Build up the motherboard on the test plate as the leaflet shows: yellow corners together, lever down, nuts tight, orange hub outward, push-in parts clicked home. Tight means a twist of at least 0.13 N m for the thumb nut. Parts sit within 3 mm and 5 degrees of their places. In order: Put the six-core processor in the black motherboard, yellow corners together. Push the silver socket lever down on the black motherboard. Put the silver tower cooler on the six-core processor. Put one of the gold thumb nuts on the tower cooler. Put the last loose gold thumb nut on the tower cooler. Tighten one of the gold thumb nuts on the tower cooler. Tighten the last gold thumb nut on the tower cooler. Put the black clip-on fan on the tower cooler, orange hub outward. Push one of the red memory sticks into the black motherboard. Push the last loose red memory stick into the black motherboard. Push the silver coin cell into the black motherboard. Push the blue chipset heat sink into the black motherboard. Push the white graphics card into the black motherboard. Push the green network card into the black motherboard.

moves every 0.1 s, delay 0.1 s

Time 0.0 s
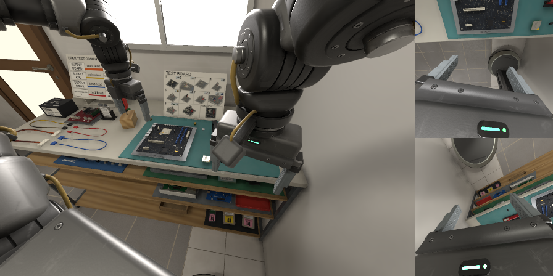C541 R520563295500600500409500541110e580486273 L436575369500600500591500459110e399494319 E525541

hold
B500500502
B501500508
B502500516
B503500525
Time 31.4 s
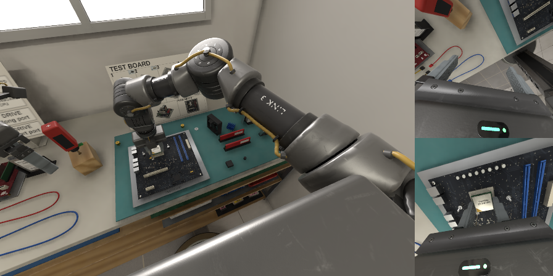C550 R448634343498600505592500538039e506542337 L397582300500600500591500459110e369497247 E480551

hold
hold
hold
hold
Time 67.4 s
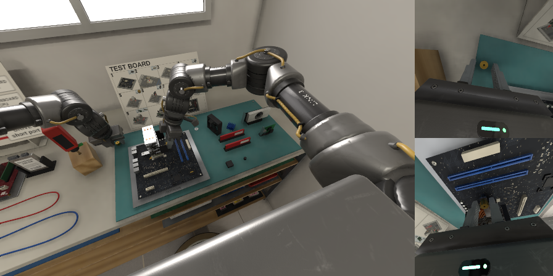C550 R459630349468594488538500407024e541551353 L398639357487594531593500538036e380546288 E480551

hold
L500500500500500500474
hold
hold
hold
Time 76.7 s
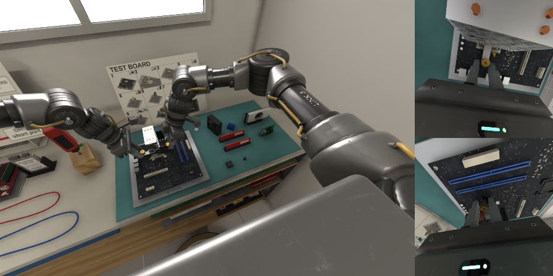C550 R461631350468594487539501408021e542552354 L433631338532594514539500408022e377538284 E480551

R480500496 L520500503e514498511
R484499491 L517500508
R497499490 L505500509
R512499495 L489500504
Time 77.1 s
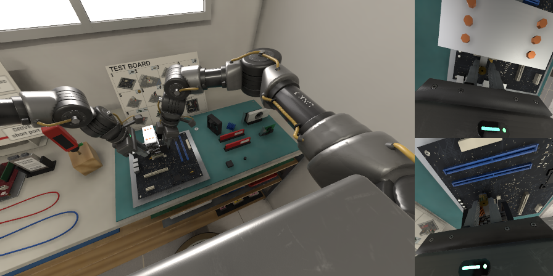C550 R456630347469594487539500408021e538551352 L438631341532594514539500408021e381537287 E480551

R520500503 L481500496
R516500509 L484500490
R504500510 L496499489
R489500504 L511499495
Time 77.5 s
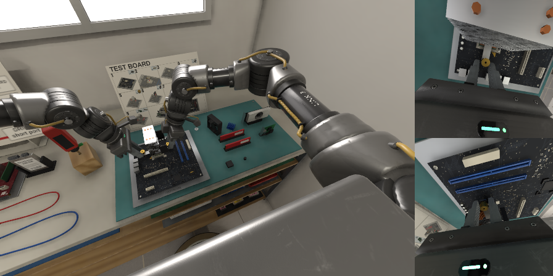C550 R461630350468594487539501408021e543552354 L433631338532594514539500408022e377537284 E480551

R481500496 L520500503
R484499491 L517500508
R496499490 L505500510e509498507
R511499495500501501500 L490500504
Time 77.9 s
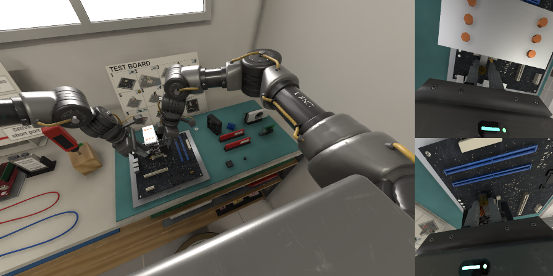C550 R457630347469594487539500408021e538552352 L438631341532594513539500408021e381537287 E480551

R520500503e521498505 L481500496
R516500509 L484499490
R504500510 L496499489
R488500505 L512499495
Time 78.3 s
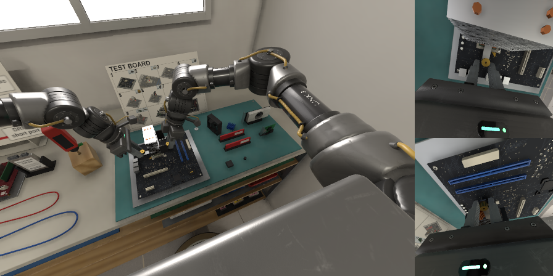C550 R461630350468594487538500408021e543551354 L433630338532594514539500408022e377536284 E480551

R480500496 L520500503
R484499491 L517500509
R497499490 L505500510
R512500495 L490500504
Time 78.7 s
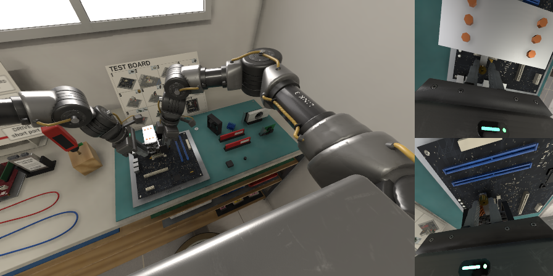C550 R457630347469594487538500408021e538551352 L438630341532594513539500408022e381537287 E480551

R520500504 L481500495
R516500509 L484500490e486496488
R504500510 L496499488
R488500505 L512499495
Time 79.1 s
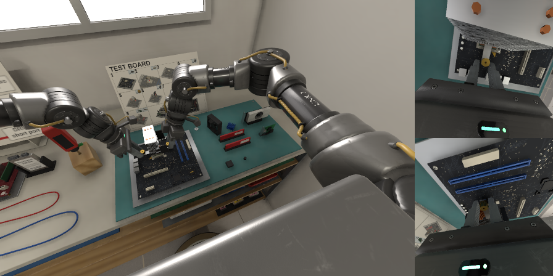C550 R461630350468594487538500408021e543552354 L433631338532594514539500408022e377537284 E480551

R481501496 L520500503
R485500491 L517500508
R496499490 L505500510
R511499495 L490500504
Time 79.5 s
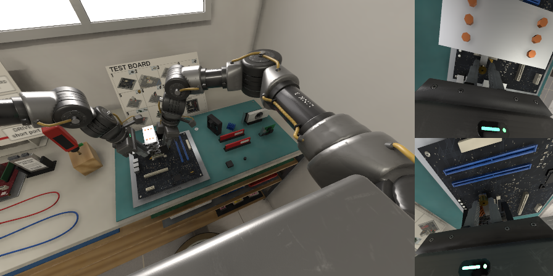C550 R457631347469594487538500408021e538552352 L438631341532594513539500408022e381537287 E480551

R519500504 L481500495
R516500509 L484500490
R504501510 L496500489
R489500505e486496497 L512500495e503497502
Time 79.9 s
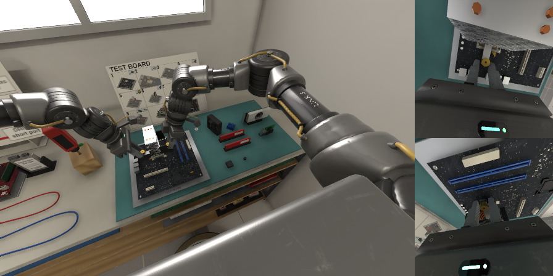C550 R461631350468594487538500408021e543552354 L433631338532594514539500408022e377537284 E480551

R480500497 L520500502e514497511
R482499497 L520500502
L512500499
R497498503
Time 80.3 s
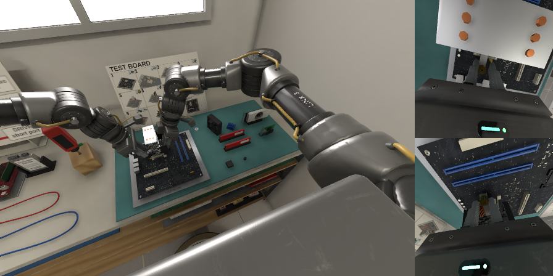C550 R456631348469594486539499408022e537551352 L438631339531594515539501408023e381536287 E480551

hold
L503500496
R499498501 L502500498
R501498495 L500500504
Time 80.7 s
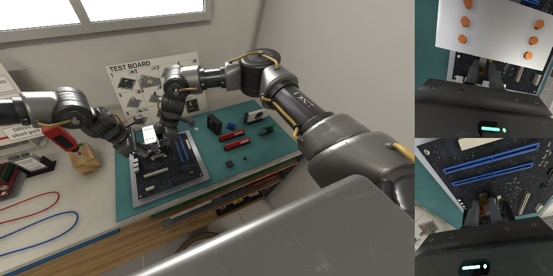C550 R456631348469594486538499408022e537552352 L438631340531594514539501408022e381536287 E480551

R507499493 L494500506
R517500498 L484500502
R520500506 L481500493
R513500510 L486500489
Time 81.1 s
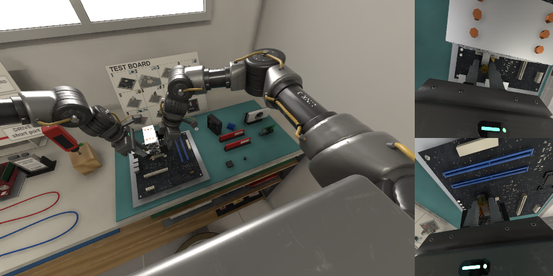C550 R460630348468594487538501407021e542552353 L434631339532594513538499408022e379537285 E480551

R498500509 L501499490
R485500502 L515500497
R481500494 L521500506
R488500490 L515500510
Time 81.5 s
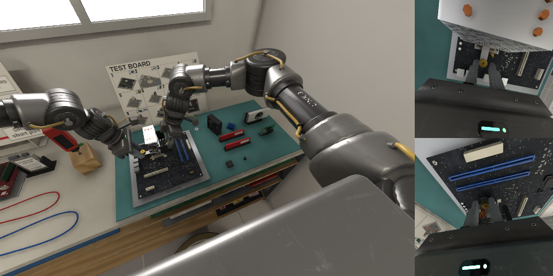C550 R458631349469594486539499408022e539552353 L437631339531594514539501408022e380537286 E480551

R502499492 L501500508
R515499498 L485500502
R519500505 L481500493e488495489
R512500510 L486499489e488496489
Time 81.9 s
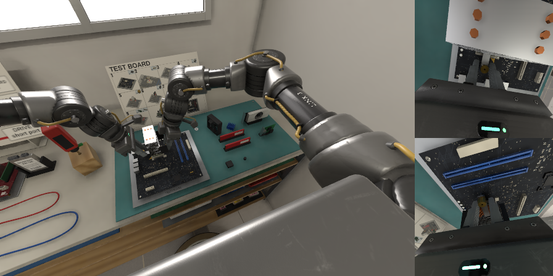C550 R460630348467594488538501407022e542552353 L434631339532594513538499408022e379537285 E480551

R500500509 L501499490e496497496
R486499503 L516499498
R481499495 L521500506
R487499490 L514500510
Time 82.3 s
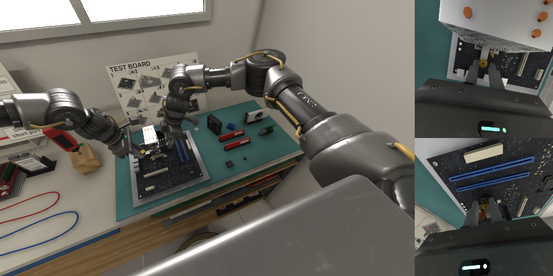C550 R458631349469594486539499408022e538552353 L437630339531594514539501408022e380536286 E480551

R500499491 L500501508
R514500497e516499504 L485500501
R519500506e518496505 L481500493
R515501511 L487499489
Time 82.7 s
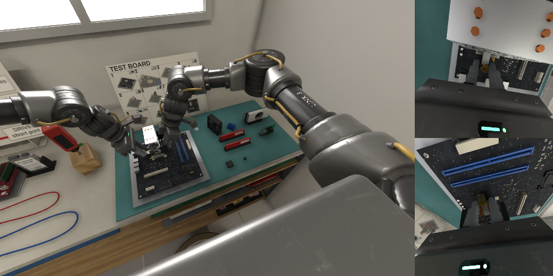C550 R460630348468594487538500408022e542551353 L434631339533594513538499408022e379537285 E480551

R501500510 L502499491
R486500502 L516500498
R480500494 L521500506
R486499489 L514500510
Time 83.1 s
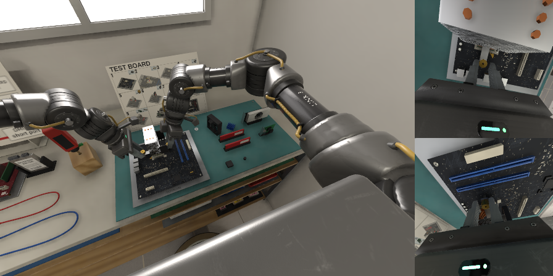C550 R458631349469594486539499408022e539551353 L437630339531594514539501408022e379537286 E480551

R499499490 L501501508
R515500497 L485500501
R520500505 L480500494e488496489
R515501507 L485499493
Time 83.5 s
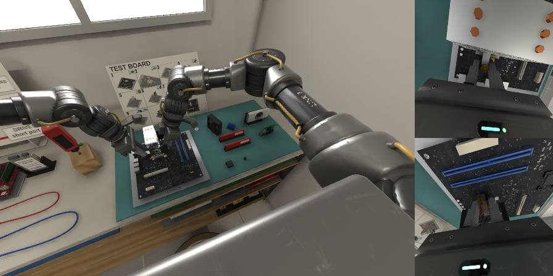C550 R460630348467594487538501408022e542552353 L435631339532594513538500408022e379537285 E480551

R506500505500500499503 L496499494501500501504
R496500501 L506499499500500500500
R492500498500494500500 L508500502500494500500
R494500498500479500500 L505500502500479500500
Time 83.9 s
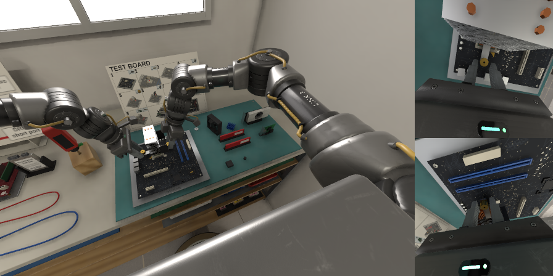C550 R460630349469594486540500408025e541552353 L435630339532594514541500409026e378536285 E480551

R498500500500466500500 L502500500500466500500
R500499500500459500500e471483492 L500500499500459500500e497503498
R500499500500464500500 L500500500500464500500
R500499500500479500500 L501499500500479500500
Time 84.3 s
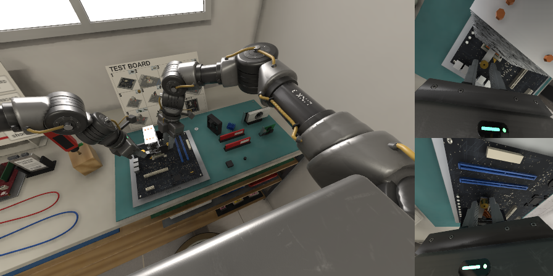C550 R459630349479594473579500438025e532547351 L435631339521594527579500438026e378538285 E480551

L501500500
L500500500500499500500
hold
R500500500500500500474 L499500500500500500474
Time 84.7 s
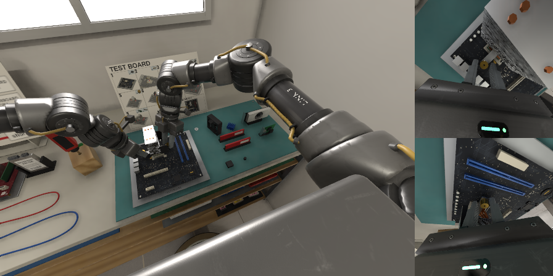C550 R459630349481594472582500443025e530546350 L435631339519594529583500444026e378538285 E480551

hold
R499500500501500500500 L500500500500501500500
R498500500501506500500 L500500500500506500500
R498500500501513500500 L500500500500513500500
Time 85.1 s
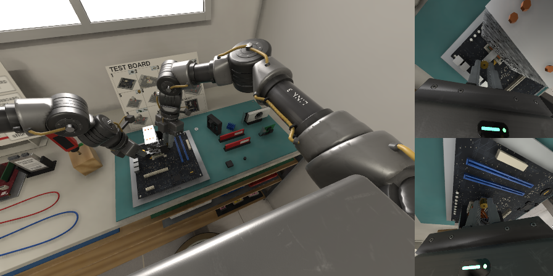C550 R459630349481594472581500442016e530546350 L435631339520594528581500442016e377538285 E480551

R498500500500518501500 L500500500500518500500
R499500500500520501500 L500500500500520500500
R499500500500521501500 L500500500500520500500e501495500
R499500501500521500500 L500499500500519500500
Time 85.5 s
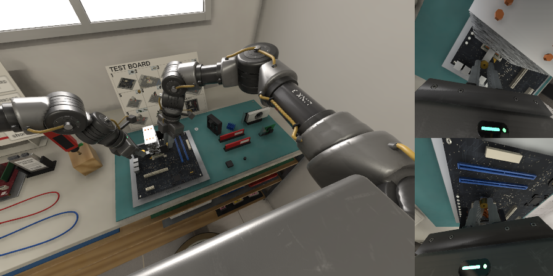C550 R459630349474594479564501424017e536549352 L435631339527594522564500423016e377538284 E480551

R499500501500520500500 L500499500500519500500
R499500501500519500500 L500499500500519500500
R499499500500519500500 L500499500500519500500
R499499500500519501500 L500499499500519500500
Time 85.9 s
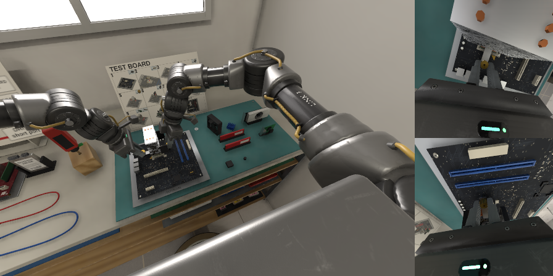C550 R459630349470594486542500409016e540552353 L435631339531594514542500409016e378537285 E480551

R499499500500520501500 L500499499500519500500
R499499500500519501500e504502502 L500499499500519500500
R500499500500514500500 L501499499500514500500
hold
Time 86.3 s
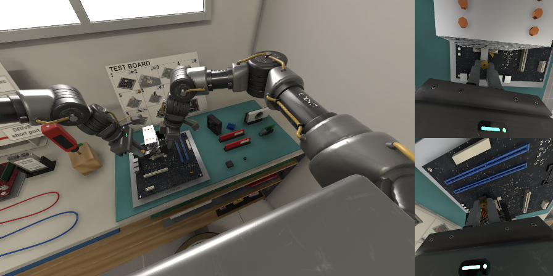C550 R459630348466594494520500402016e542553353 L435631339534594507520500402016e381536287 E480551

hold
hold
hold
L501499498500506500500
L501499498500512501500
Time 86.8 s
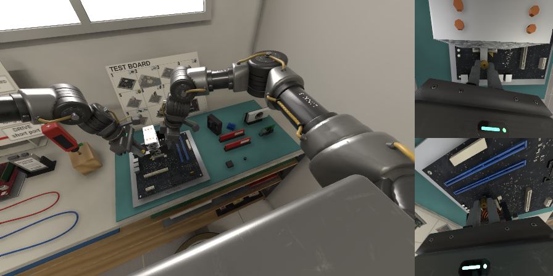C550 R459630349467594494519500402016e542553353 L435631339534594506517500401016e382536287 E480551

L501499498500515501500
L501499498500514500500
L502499498500510500500
hold
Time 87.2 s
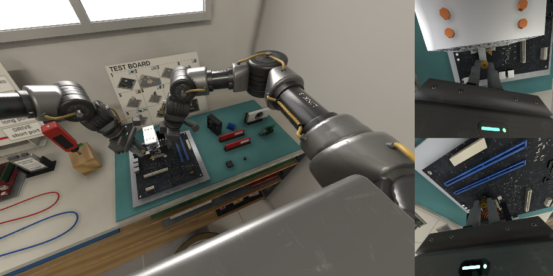C550 R459630348467594494518500402016e542553353 L435631339534594500500500400016e384535289 E480551

hold
hold
L501499499500500500500
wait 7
R500499500500500500514 L500499499500500500515
R500499500500500500511 L500499499500500500511
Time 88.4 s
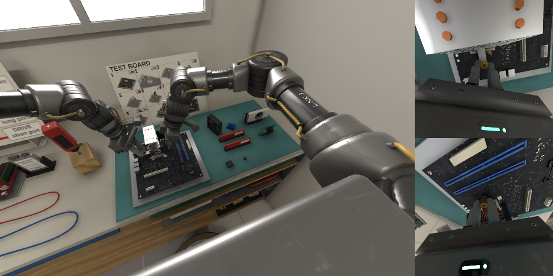C550 R459630349467594494518500402016e542553353 L435631339533594500499500400016e385534290 E480551

hold
L500500500
hold
hold
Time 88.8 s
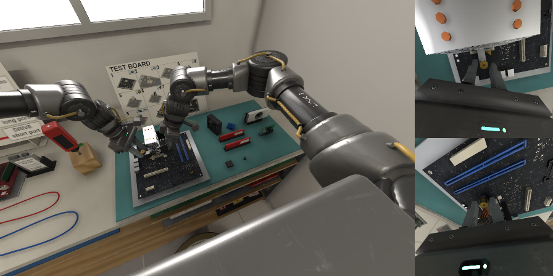C550 R459630349467594494518500402027e542553353 L435630339533594500499500400027e385535290 E480551

hold
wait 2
R500490500 L501490499500500499500
R500478501 L501479498
R501464501 L500466498
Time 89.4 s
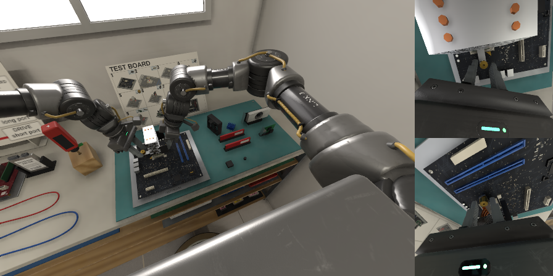C550 R459626349466594494518500402027e542550353 L435627339534594500499500400027e384532289 E480551

R505457502500500500540 L498459497
R516451509501498498540 L494449493
R530452518501495496540e520459499 L487445486499500501500e491461476
R546468527502488492540e522455496 L477448475500501504500
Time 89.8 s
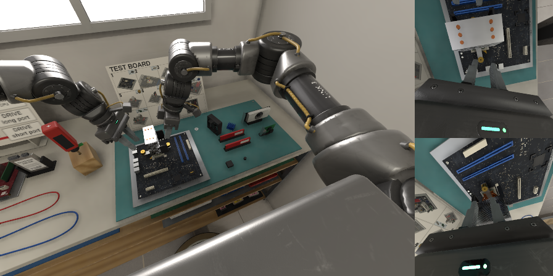C550 R467607354470595494523501403049e547538353 L432606335533594500499500400027e381520282 E480551

R558489533503483488540e520458494 L467458465500500507500
R563507537504481486540e516471495 L459473457500500510500
R562516538505482487531e516486498 L454487453499500512500
R561521538505483488500e516496500 L452498451499500512500
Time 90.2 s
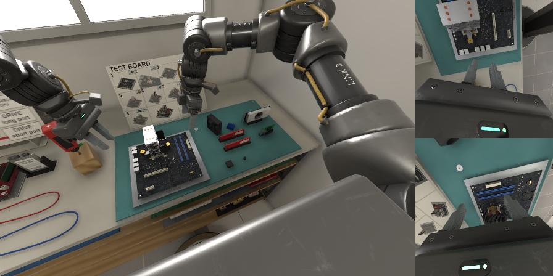C550 R488609367486599494544500410100e555526352 L418596321522597501499501400027e374508267 E480551

R559520537506485490500e517498500 L453503451499500512500
R551517532505487491500 L453506449499500511500e473506460
R539512524505490493500 L454506450499500511500e473510461
R521507513503494496500 L460506458499500509500e479508466
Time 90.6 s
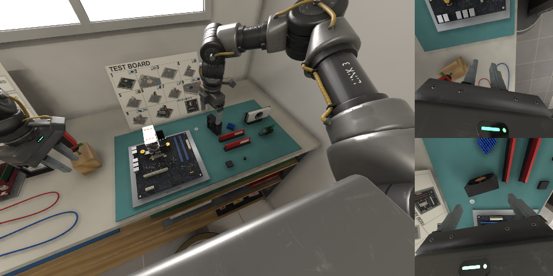C550 R508615379499600499560500420102e560526352 L400597301508600500499500400027e363508251 E480551

R508503505 L468505468499501507500
R501501501 L483503482
L494501493500500502500
hold
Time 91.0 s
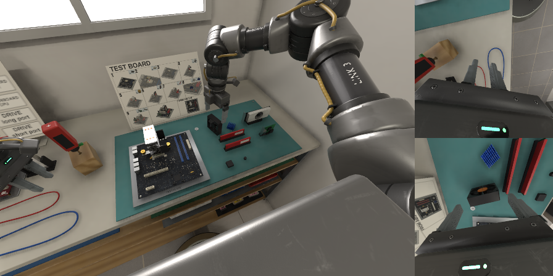C550 R511616381500600500562500421102e561526352 L392598292502600500498500400027e360509243 E480551

L500500500500500501500
hold
hold
hold
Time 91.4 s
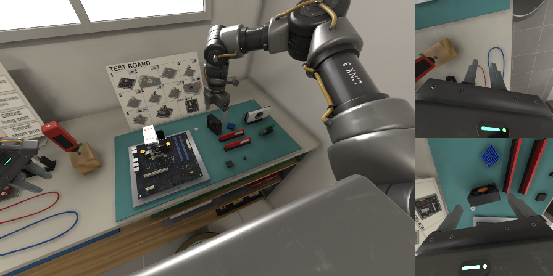C550 R511616381500600500561500421102e561526352 L391598292501600500498500400027e360509243 E480551

R499508499500499500500
R498517499500498500500
R498524499
R499524500501499500500
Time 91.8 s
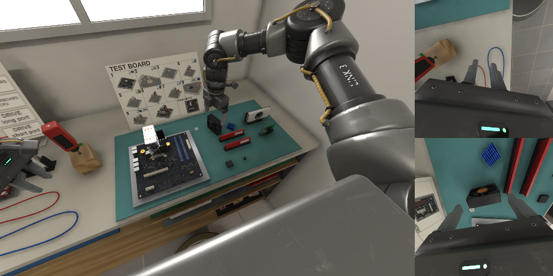C550 R510621380500600500563500422102e560529353 L391598292501600500498500400027e360509243 E480551

R500517500
R500510500
R500503500
hold
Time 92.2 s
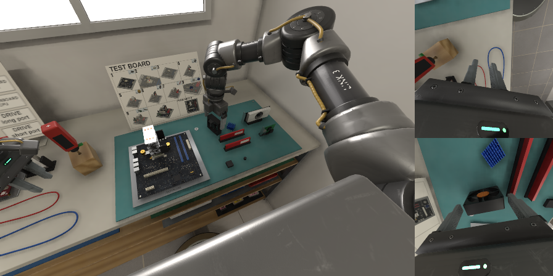C550 R510626380500600501563500422102e560532354 L391598292501600500498500400027e360509243 E480551

hold
R500500500500500500471
hold
hold
hold
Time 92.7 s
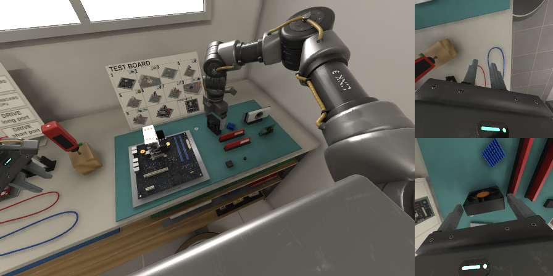C550 R510626380500600501563500422085e560532354 L392598292501600500498500400027e360509243 E480551

hold
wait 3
R500490500
R498481498
R486476491500502500500
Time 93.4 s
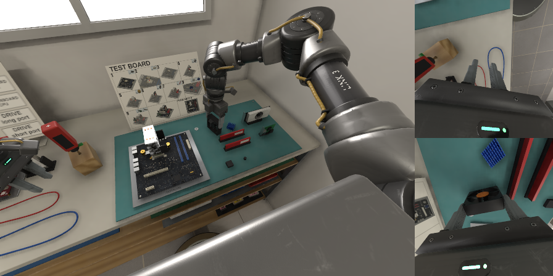C550 R510624380500600501563501422079e560530353 L392598292501600500498500400027e360509243 E480551

R472478482499504500500
R457477475499506500500
R449473470500508500500e462483492
R445471467500508500500e455474486
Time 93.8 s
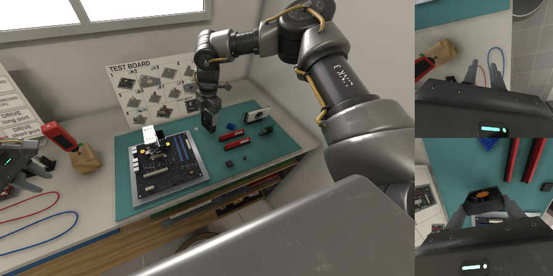C550 R497615373500600500558500419079e550525351 L391598292501600500498500400027e360509243 E480551

R445471466500508500500e454475483
R445471466500508500500e454478480
R445471466500509500500e452478476
R445472467499509500500e452481473
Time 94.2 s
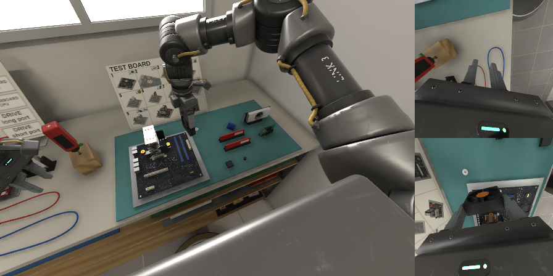C550 R476604360500600500548500412079e531516343 L392599292501600500498500400027e360509243 E480551

R447474468499508501500e454483471
R460489475500506501500e464489476
R475503484
R490509494500502500500
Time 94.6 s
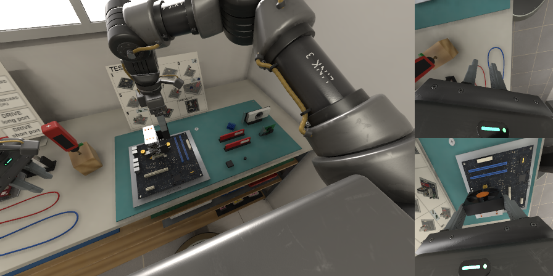C550 R458597349500600500539500408079e516511334 L392599292501600500498500400027e360509244 E480551

hold
hold
hold
R500499499
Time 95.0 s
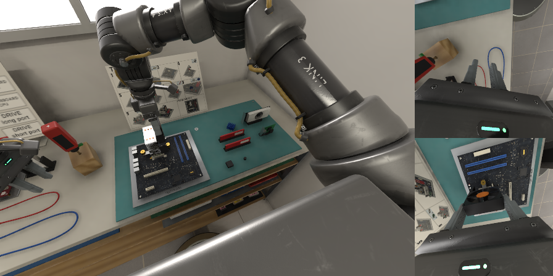C550 R456599347500600500538500408079e515512333 L391599292501600500498500400027e360509243 E480551

hold
hold
hold
hold
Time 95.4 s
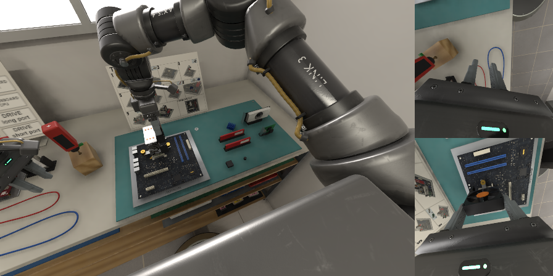C550 R456599348500600500538500408079e515512334 L392599292501600500498500400027e360509243 E480551

hold
R499500499
R499502499
R499503499
R499503499
